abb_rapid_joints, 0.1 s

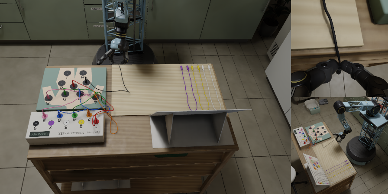R joints 13 71 0 134 5 -62 86, 536 -130 757, 56 -21 -80, -25 -97 7, 2, tips 0 -14 176, 30 116 164, 0 11 178, -30 114 166. Torso joints 654. Base. Camera 1691 -246 1970, -58 16 -80, 19 98 6
MoveAbsJ [13.3,71.3,0.4,134.0,5.0,-62.1,86.0], vmax, fine, tool0;
g_MoveTo 1.8;
Set_thumb [0.0,-13.8,176.1];
Set_index [30.3,116.2,163.8];
Set_middle [0.0,11.2,178.2];
Set_ring [-30.3,114.5,165.6];
Set_torso [654.2];
Set_base [0.0,0.0,0.0];

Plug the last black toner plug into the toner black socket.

g_MoveTo 0.5;
Set_thumb [0.0,-7.4,173.1];
Set_index [30.3,108.4,169.1];
Set_middle [0.0,1.7,174.5];
Set_ring [-30.3,108.1,170.0];
